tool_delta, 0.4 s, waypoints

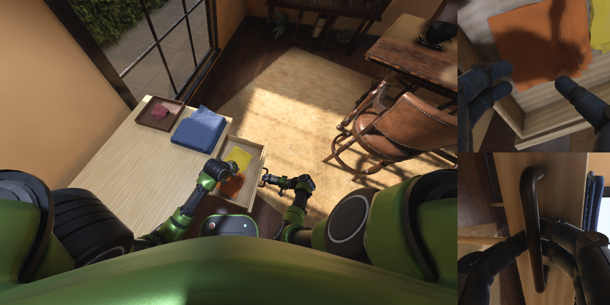R 214 901 297, -91 25 33, -24 -97 9, 0, tips 0 -4 142, 12 1 143, -12 1 143. L 2 796 268, 0 100 0, 79 0 61, 42, tips 0 30 145, 12 -29 147, -12 -29 146. Base. Head 0 62. Camera 1625, 0 88 47, 100 0 0

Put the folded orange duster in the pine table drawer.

R500501498500500500500t500515491i500492495m500491495 L514523525501500495502t500502500i500498500m500498500 B500500500
